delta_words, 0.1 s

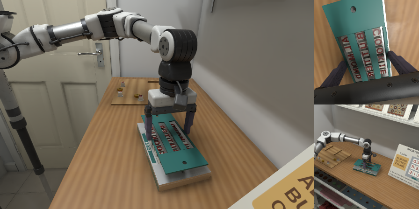R 45 265 357, 0 100 0, -95 0 -30, 101. Base. Camera 329, 2 45 89, 100 -5 0

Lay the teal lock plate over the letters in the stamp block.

R down 3 away 1 tipaway 0 close 10 B500500500
